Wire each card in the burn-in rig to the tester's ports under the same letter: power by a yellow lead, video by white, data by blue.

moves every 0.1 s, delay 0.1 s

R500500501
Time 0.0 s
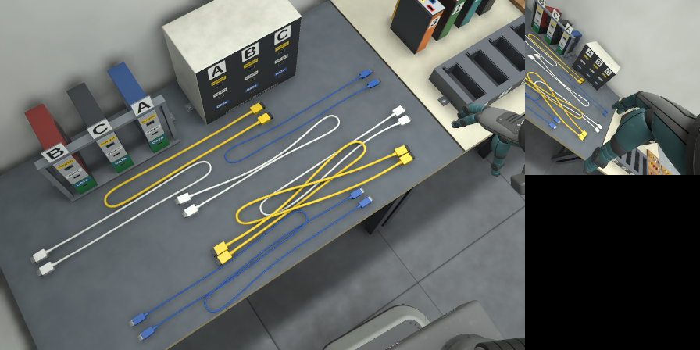C568 R587678334500600500453500588081t513490603i518589604m503590605e609663242

Rm500499500
Ri498500500m500484499
Ri496500500m500463488
Ri496500500m501452468
Ri497500500m502463463
Rm502482471
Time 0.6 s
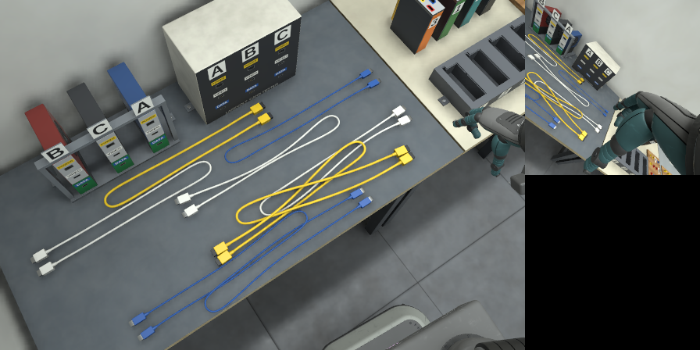C568 R587678334500600500453500588065t513490603i514589604m504546586e609663242

Rm501495487
Rm500498494
Rm500500496
R500502501
R500509501e500509500
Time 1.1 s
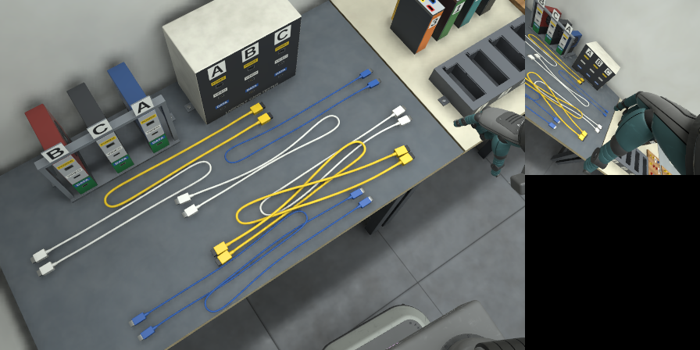C568 R587678334500600500453500588061t513489603i513589604m505536564e609663242

R500518501e500518500
R500527501e500526499
R500532501e500528498
R500532501e500528498
R500530501e500528499
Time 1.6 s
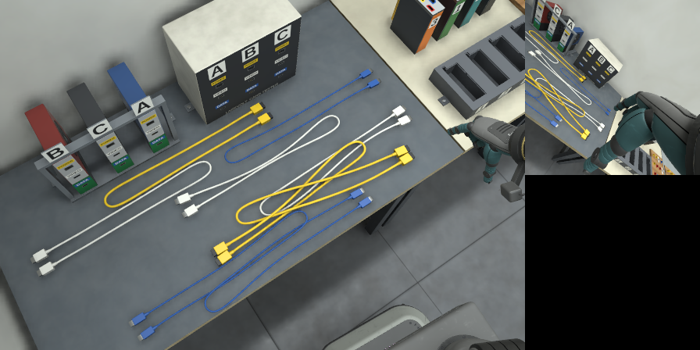C568 R587687334500600500453500588061t513489603i513589604m505537563e609670241

R500528501e500528500
R500527501e500528500
R500524501e500528502
R500516501e500522503
hold
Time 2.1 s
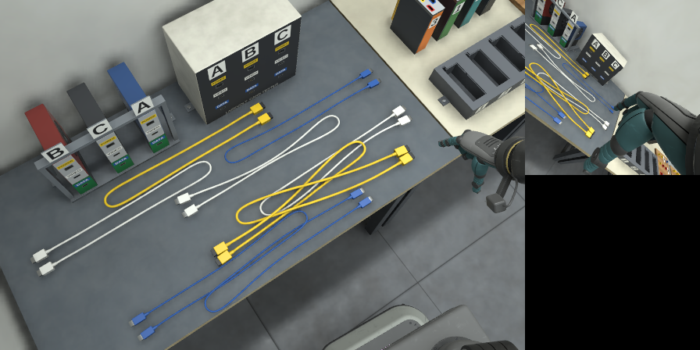C568 R587698334500600500453500588061t513489603i513589604m505537563e609681241

hold
hold
hold
B501501500
B506506502
B515514505
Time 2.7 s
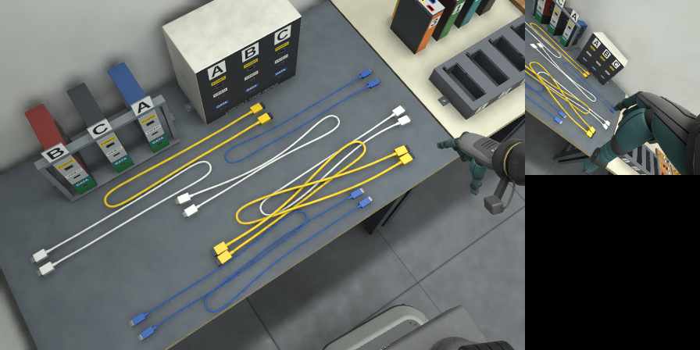C568 R587699334500600500453500588061t513489603i513589604m505537563e609684242

B525524508
R497501502 B533532510
B540539512
B545544513
B548547514
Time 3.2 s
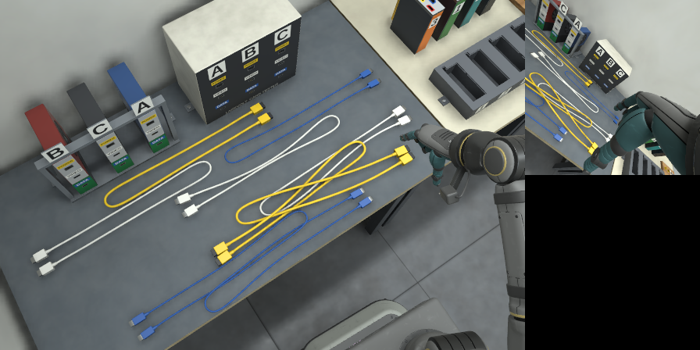C568 R567699339500600500450500587061t513489603i513589604m505537563e592684247

B549548515
B548547515
B545544514
B539539512
B532532510
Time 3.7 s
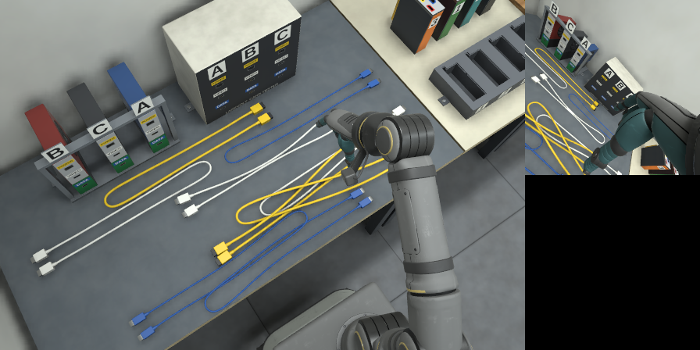C568 R530699346500600500446500584061t513489603i513589604m505537563e559684255

B523523507
B514513504
hold
hold
hold
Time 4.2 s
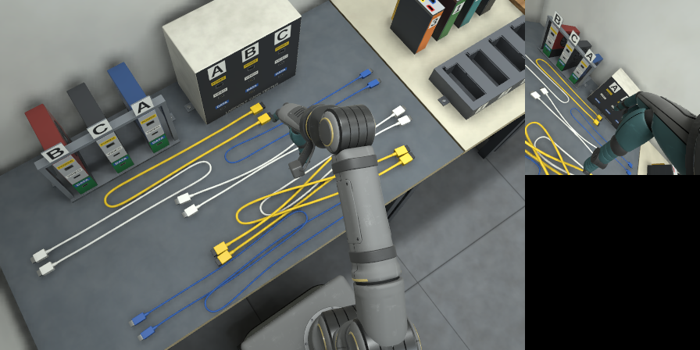C568 R513699349500600500444500583061t513489603i513589604m505537563e545684259

hold
hold
hold
R502503505500500499500t500502500i500499500
R505508511501500498500t500507501i499494501
R511515522503500496500t500512501i500488501
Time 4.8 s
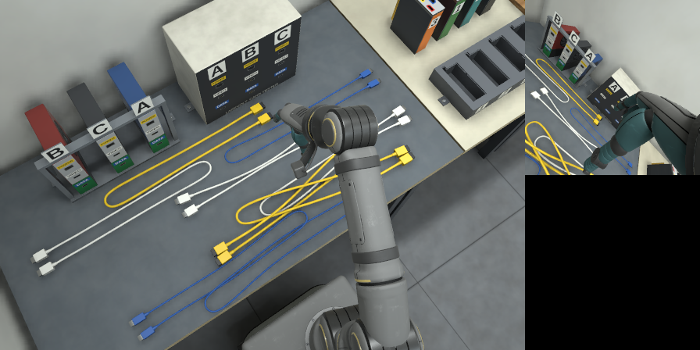C568 R514699348500600500444500583060t513490603i513588604m505537563e545684258

R516523531504500494500t500515501i500485501
R521530541506500492500t500513500i500487500
R524536548506500490500t500512500i500487500
R526539552507500489500t500513500i500488500
R528540554508500489500t500513500i500488500
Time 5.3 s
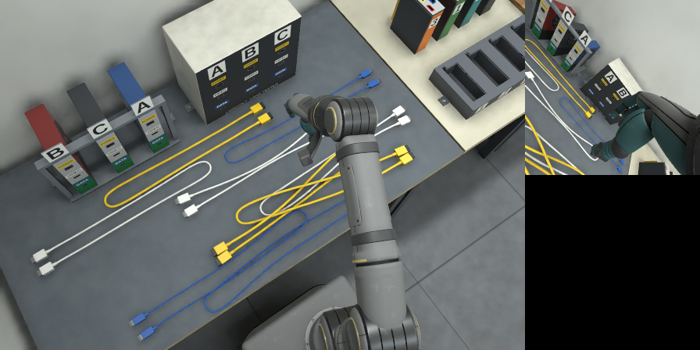C568 R520708361508599505444500583034t513507604i513570605m505537563e544684264

R528540554508500489500t500504500i500496500
R528540554508500489500t501517496i502483496m500500498
R528541554508500489500t500501500i500497500m500500499
R528541554508499489500t500502500
R528541554508499489500t501511497i501490497m500500499
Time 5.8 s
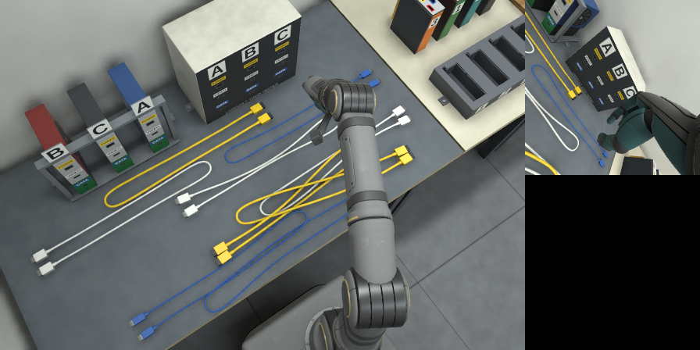C568 R532724382523596515444500583008t513524603i514552604m505537562e542684277

R528540554508500489500t500499501i499502501m500500501
R528541554508500489500
R527541554508500489500t499493502
R528541554508500489500
R527541554508500489500
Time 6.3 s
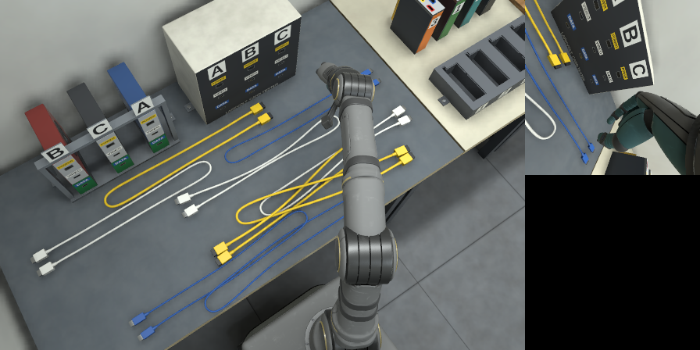C568 R543740404537590525444501583012t513522605i513556606m505537562e541690294

R527542552508500489500
R525543549508500490500
R521542541507499491500
R516538532506499493500
R510530521505500495500
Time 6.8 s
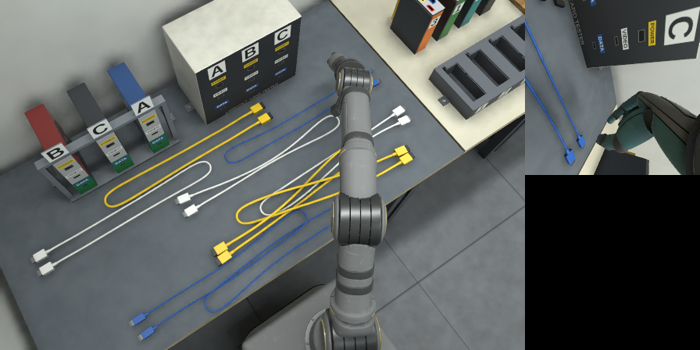C568 R554757424549581533444501583013t513521605i513557606m505537563e541701312

R506521513503500497500
R503512506
hold
hold
hold
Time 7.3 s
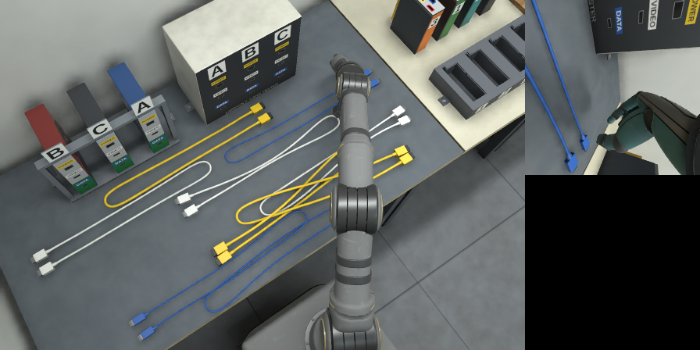C568 R557765430553577536443500582013t513521605i513557606m505537563e542707317

R504506502
R510512505
R517521509500501500500
R522526512
R522528512
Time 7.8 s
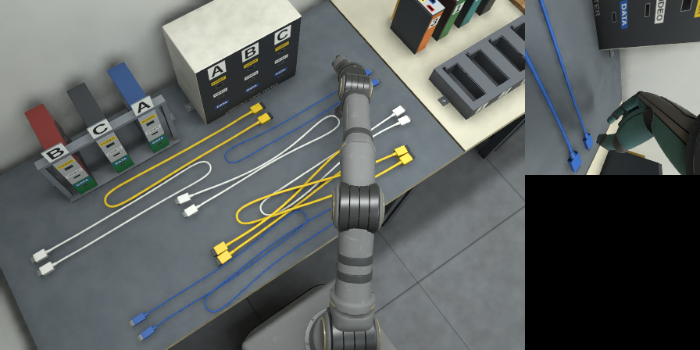C568 R559768431553577536443500582013t513521605i513557606m505537563e543709319

R519526511
R514519508501500500500
R509513506
hold
hold
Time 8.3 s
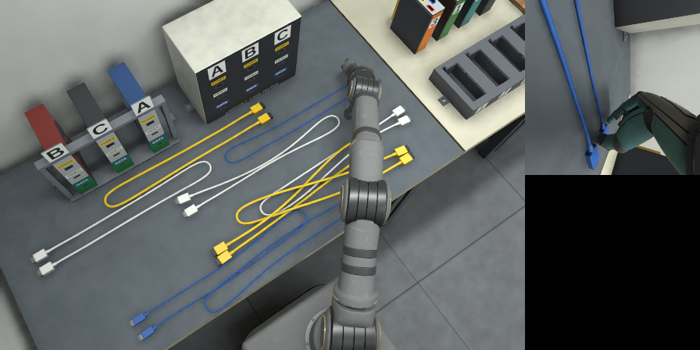C568 R566778435553577536444500583013t513521605i513557606m505537563e548716324

hold
Rt500504500i500496500
Rt500506500i500494500
Rt501506500i501493500
Rt501506500i501492500
Rt501505500i501492499
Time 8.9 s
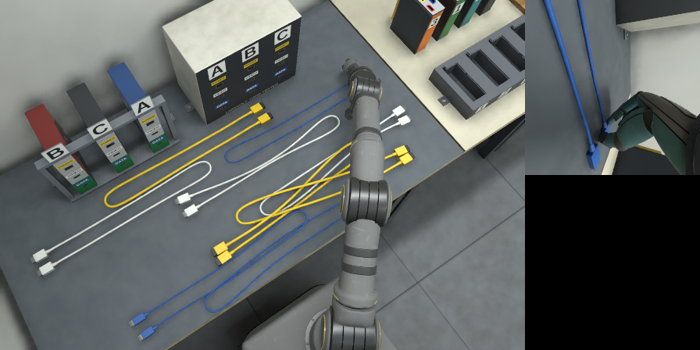C568 R567778436553576537444499583008t512525605i513554606m505537563e549717324

Rt501505499i501492498
R501502500t502516494i503482492m500500498
Rt503526488i505473486m500500497
Rt504529486i506471484
Rt504529486i506471485m500500497
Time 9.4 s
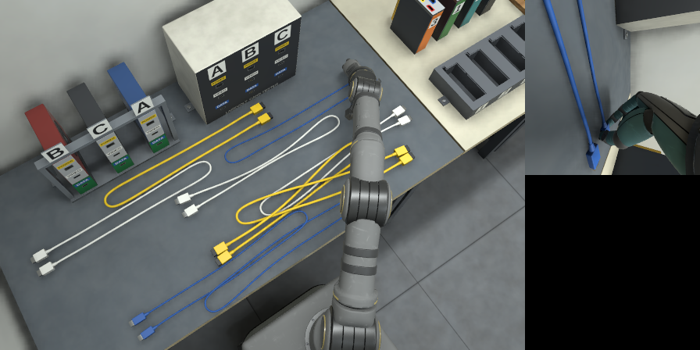C568 R567778436553576537444499583004t512527605i513550606m505537561e549717324

Rm500500497
hold
hold
R500499500m500500497
R499494499
R497484498499499500500
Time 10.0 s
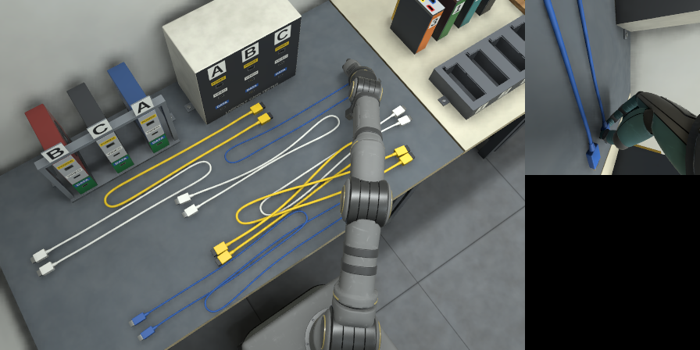C568 R567778436553576537444499583003t512528604i513550606m505537556e549717324

R494472497500497500500t503521491i504476489m500500498
R489461493500494500500t502514495i503484494m500500498
R483455489500491500500t502513496i502485495m500500498
R473458483500487500500m500501498
R464466478500485500500
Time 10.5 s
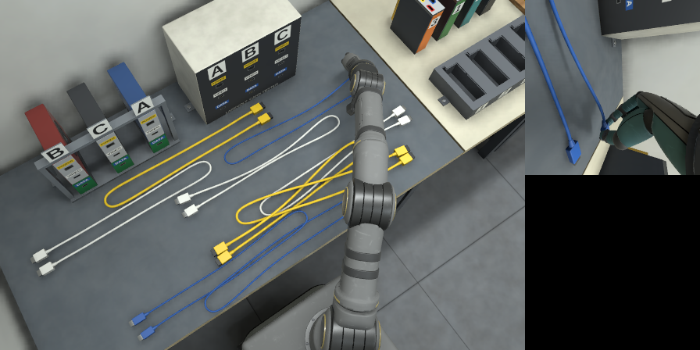C568 R564768434551577539440499580004t512528604i514551606m506537553e549711320

R454479472500483500500
R447488468500482501500
R442495465500482501500t503516494i503484494
R440498463500482501500t503519493i503481492
R439500463500482501500t503522491i504479490
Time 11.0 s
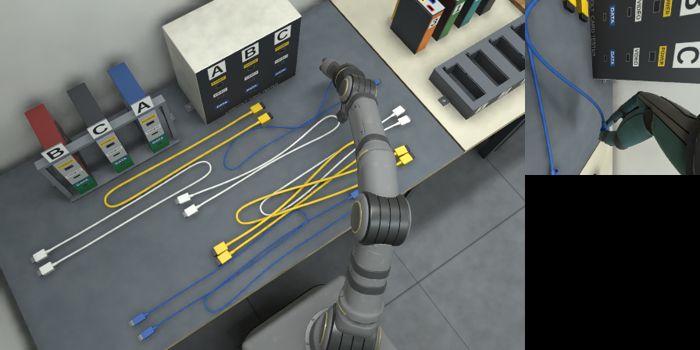C568 R546759423541577550424499564005t512527605i513550606m506538552e551700310

R440500463499481501500t503524490i503476488
R440500464499481501500t505527488i502474486
R440500464499481500500t507529486i505472485
R440500464500482501500t507527488i504475487
R440500464500482501500t506519493i502482493
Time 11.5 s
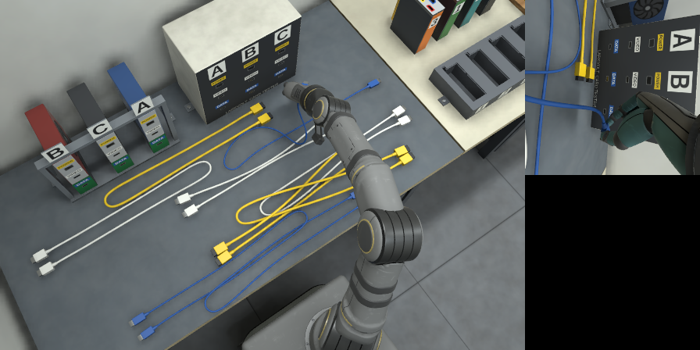C568 R522759409526577558410498543004t511528604i514549606m506538552e552694301

R441499464500482501500t505514495i502487495
R441500464499482501500t504515495
R440500464499482501500t502515495
R441500465499482501500
R440500465500482501500
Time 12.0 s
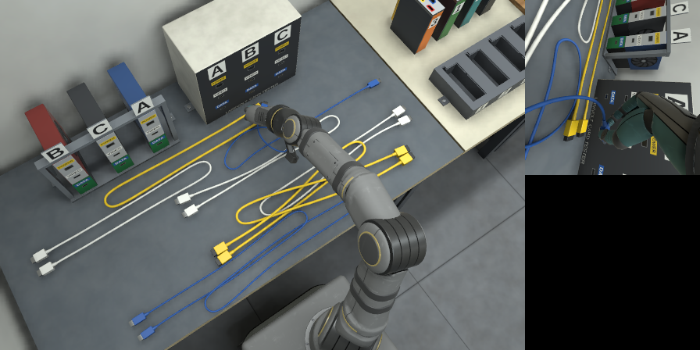C568 R497759395511577563402498520004t514527604i513550606m506538552e552692298

R440500465500481501500
R440500465500481501500
R440499465499481501500
R441499465499482500500
R441499465499482500500e482504509
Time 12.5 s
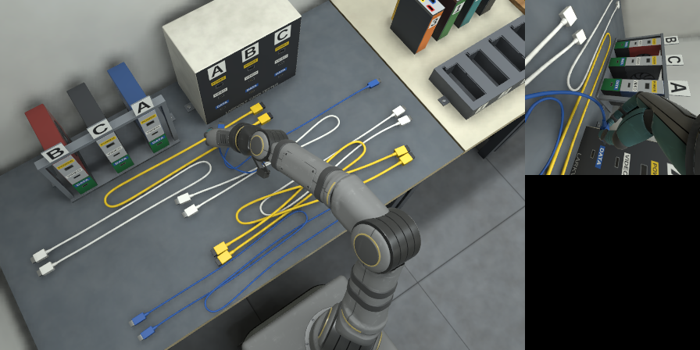C568 R473759380494577563400497494005t514527604i513550606m506538552e550693300

R441500465500482501500e480505510
R440500465500482501500t500514495i503485495e479507512
R440500465500482501500e478509514
R441500466499482501500e476511515
R444503467499482501500
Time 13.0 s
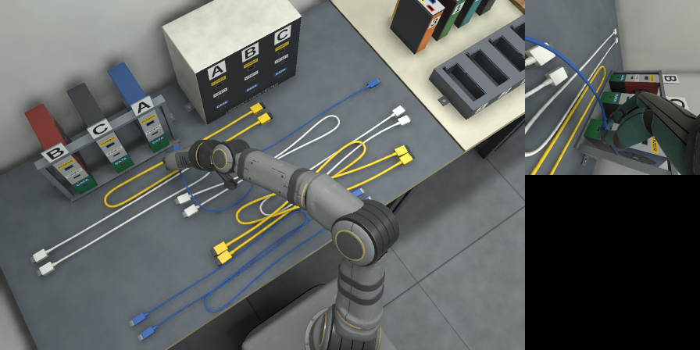C568 R449758366478577560405496470004t513528604i514551606m506538552e542695304

R448507470499483501500
R456516476500484501500
R464523484500487501500
R474527493500491500500
R481525501500494500500
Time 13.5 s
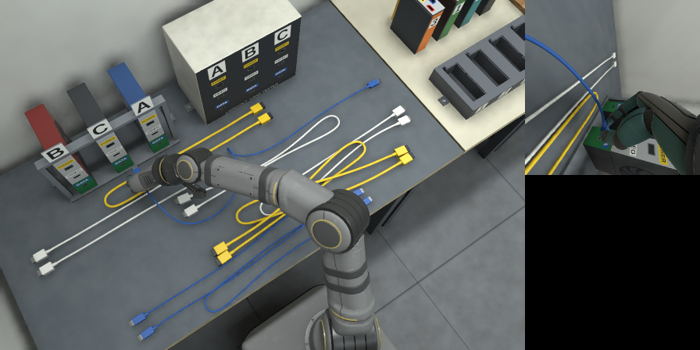C568 R428762355465578552414495449004t512528604i515551606m506538552e532701311

R488518505
R493511507
R497505505
R499502503
hold
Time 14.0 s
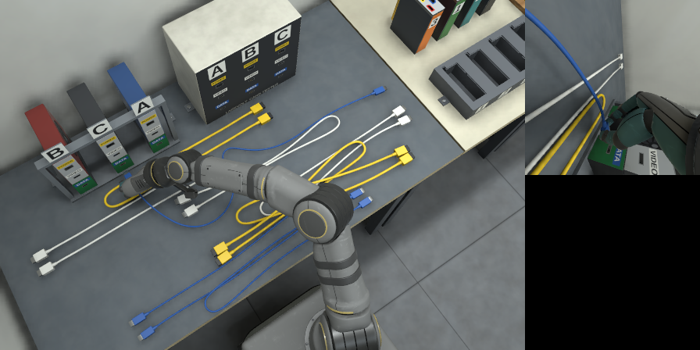C568 R423770356462578550417496445004t512528604i515551606m506538552e527708316

Rt503514495
hold
hold
hold
hold
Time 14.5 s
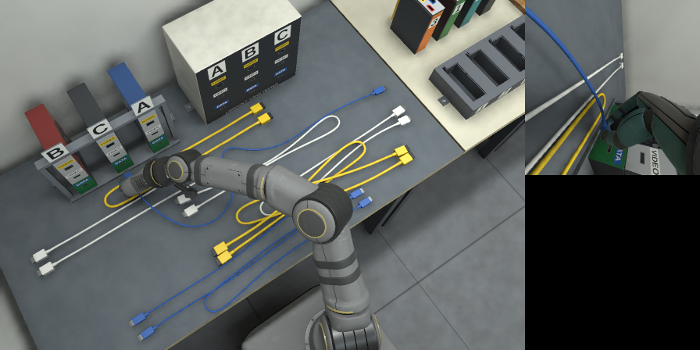C568 R422770356462578551417495445004t513528604i515551606m506538552e527708316

R501498501
hold
hold
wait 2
R500499502500500501500
R499498505500500503500
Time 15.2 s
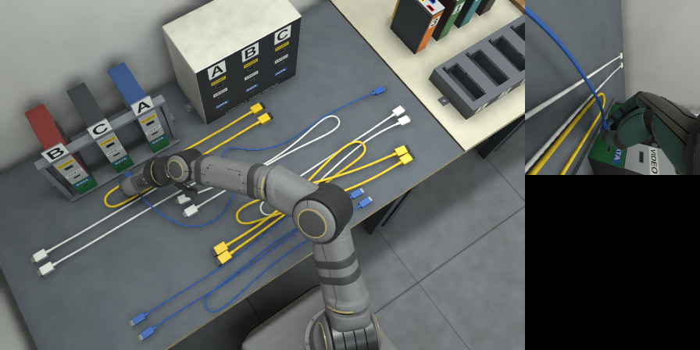C568 R423770356462578551417495445004t513528604i515551606m506538552e527708316

R498498508500500504500
R497498510500500504500
R497498509
R497498507500500502500
R497499505
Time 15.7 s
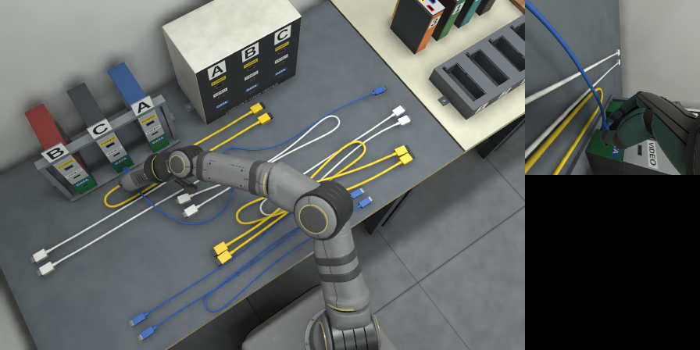C568 R421769359459576550417492445004t513528604i515551606m506538552e528710318

R498500505t503514496
R498500505
R499500505
R499500505
Rt502517494i502482493
